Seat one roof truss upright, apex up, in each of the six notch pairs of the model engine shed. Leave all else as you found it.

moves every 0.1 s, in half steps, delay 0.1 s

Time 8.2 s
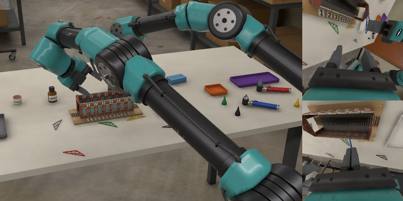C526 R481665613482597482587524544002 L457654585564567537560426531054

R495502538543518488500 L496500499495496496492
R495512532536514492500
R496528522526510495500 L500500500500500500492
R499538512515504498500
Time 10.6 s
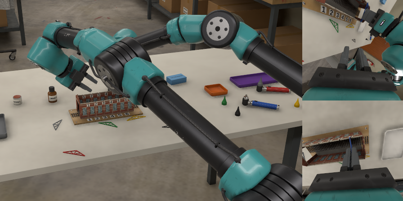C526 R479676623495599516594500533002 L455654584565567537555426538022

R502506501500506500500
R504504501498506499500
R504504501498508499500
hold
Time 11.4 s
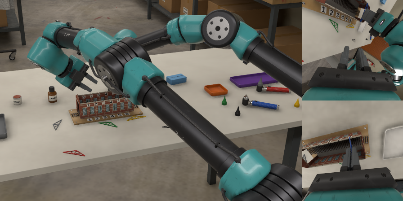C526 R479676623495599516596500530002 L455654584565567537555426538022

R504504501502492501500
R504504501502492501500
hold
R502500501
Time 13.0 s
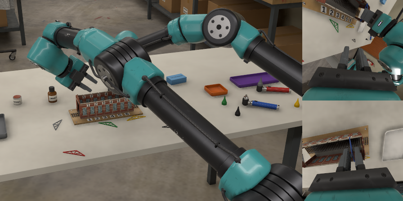C526 R480677623494598518594500533015 L455654584565567537555426538022

R500488500
R500466500
R504454495498498499514
R511458482495496496500
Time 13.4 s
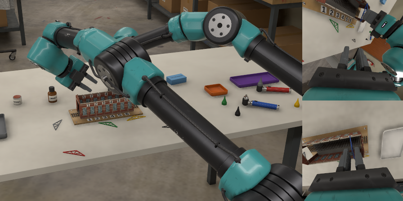C526 R480674623494598518594500533015 L455654584565567537555426538022

R526488462491494495540
R540528441485490494539
R547558432483486493540
R544570436485488494539
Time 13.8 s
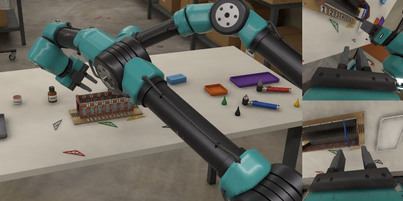C526 R485672615496599511593499538046 L455654584565567537555426538022

R534564447487492494531
R523550463490494497500
R514532479494496498500
R506512493
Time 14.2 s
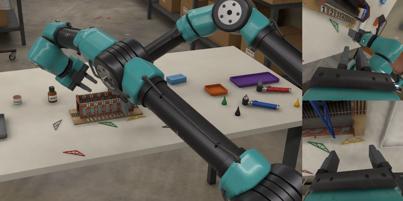C526 R493686603500600501590500544082 L455654584565567537555426538022

R501502498498500499500
hold
hold
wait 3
R502518501500502500500
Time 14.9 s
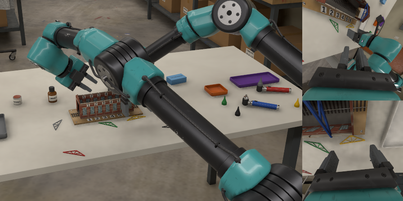C526 R493687603500600500589500545086 L455654584565567537555426538022

R502534499
R502536499500502500500
R500526500
R500518500
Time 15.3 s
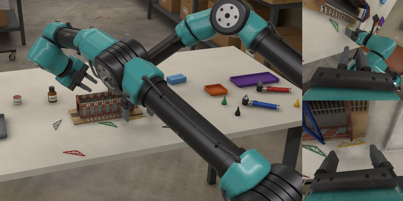C526 R494692602500600500590500544086 L455654584565567537555426538022

R500512500
hold
R500502500
hold
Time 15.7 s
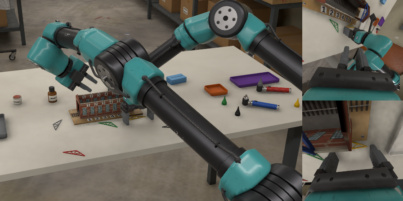C526 R494695602500600500590500544086 L455654584565567537555426538022

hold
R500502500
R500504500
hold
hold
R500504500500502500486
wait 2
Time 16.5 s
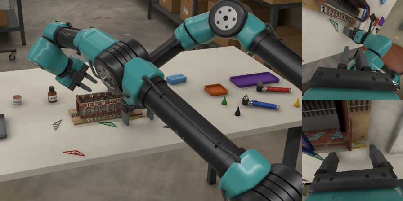C526 R494696602500600500590500543080 L455654584565567537555426538022

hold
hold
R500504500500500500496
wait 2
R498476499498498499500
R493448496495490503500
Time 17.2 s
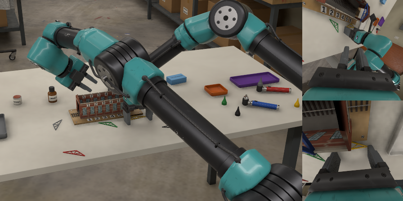C526 R494695602500600500590500543075 L455654584565567537555426538022

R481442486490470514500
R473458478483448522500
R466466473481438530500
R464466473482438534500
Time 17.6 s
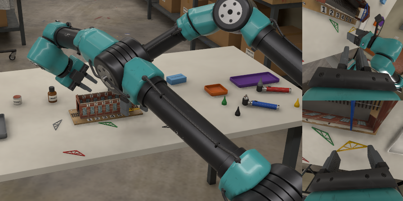C526 R489685599489599490574515566075 L455654584565567537555426538022

R466466473487438538500
R466468473492442541500
R466468473497444545500
R466466475503446549500 L502502501500500500503
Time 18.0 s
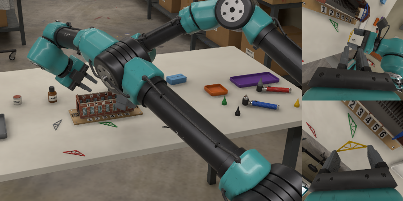C526 R481677593470591473530536588075 L455654584565567537555426538022

R467464478506450552500 L518518501498500499500
R469466478510454551500 L534534504498500499504
R476474483509464542500 L541540503
R483482487508474531500 L541536502
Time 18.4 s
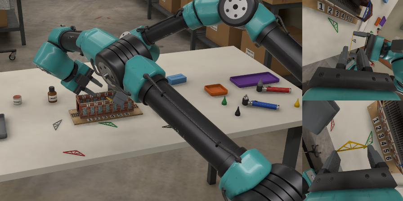C526 R475670588450579463483532593075 L460659585565567537554426539026

R492490493503486518500 L537530502
L529522502
R500502500500500500500 L516514501
hold
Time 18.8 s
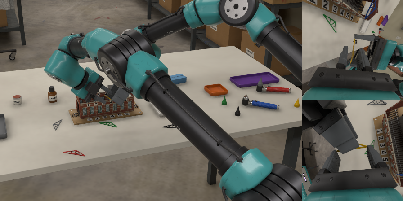C526 R473668587445574460471528592075 L467665585565567537554426539026

L500500500
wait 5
L500500500500500500474
hold
hold
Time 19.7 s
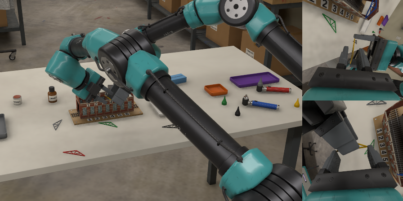C526 R473668587445574461472528592075 L468665585565567537554426539020

hold
hold
hold
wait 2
R500500500500500500511
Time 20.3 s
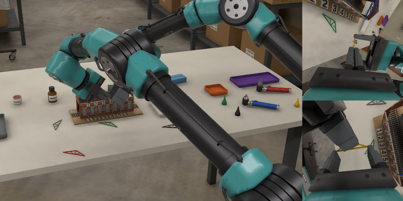C526 R473668587445574461472528592075 L468665585565567537554426539002

hold
hold
hold
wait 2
R514482508497502497500 L480502503498500506500
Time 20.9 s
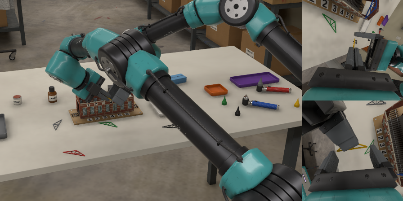C526 R473668587445574461472528592086 L468665585565567537554426539002

R528466519493508494492 L460504507497500516500
R536466521482528484500 L460506524494502529500
R539472517467546472492 L465504540492504541500
R544472519461556464492 L471504550494506548500
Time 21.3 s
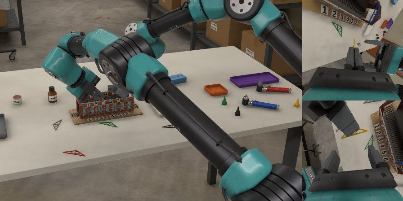C526 R477664589446574461478532592078 L462666586559572536560431540002

R544472519459560461492 L468502551496504551500
R544470519457562461492 L468502553498504551500
R544472519459562463492 L468502553499506552500
R544474519463560464492 L467502555501506552500
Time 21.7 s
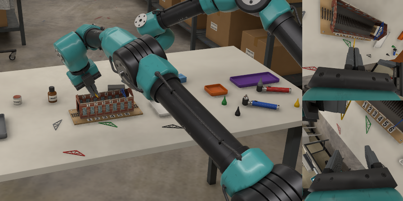C526 R488657594450577461535560572062 L454666598527592530584462540002

R541476518466556465492 L467502555502506551500
R530482513474542474492 L473514544503506540500
R519488508482528482492 L482526532504506530500
R509494505490516491492 L490536520503502518500
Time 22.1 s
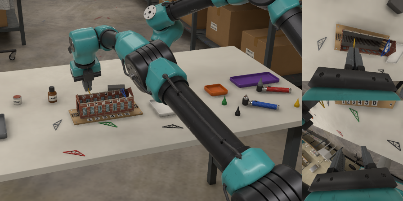C526 R496652597453579461572560535046 L447668609496595530593493535002

R502498501497504497492 L498538508
R500500500500500500492 L498526499
R500500500500500500492
R500500500500500500492
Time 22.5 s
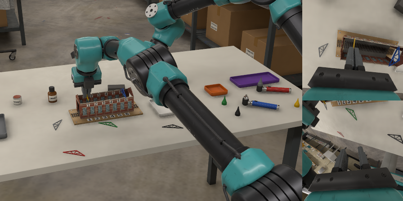C526 R497651598453579461576559527030 L446675611489595531594500534002

R500500500500500500495
R500500500
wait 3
L501504502
L501512502498502499500
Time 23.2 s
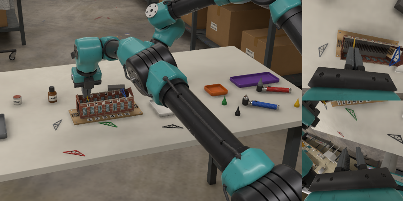C526 R497651598453579461577559527020 L446675611489594531594500534002

L501514502
L500508500
L500506500498498499500
L498506499498496499500
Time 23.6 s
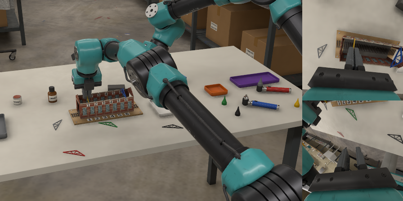C526 R497651598453579461577559527020 L446676611489595531594500534002

L498506499498494499500
L499504498498492499500
L499504498
L498504499499496502500
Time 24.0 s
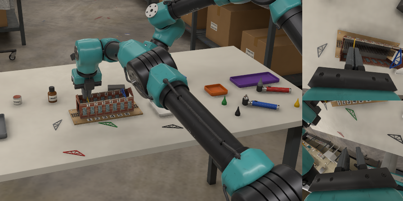C526 R497651598453579461577559527020 L446676611488595530593500537002

L498502499501498502500
L500502500502504501500
L498504499502508501500
L498504499502510501500
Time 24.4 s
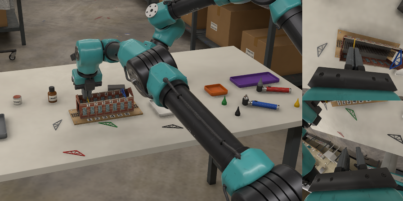C526 R497651598453579461577559527020 L446677611488595530593500537002

L498504499502508501500
L498504499502506501500
hold
L500500500500500500500
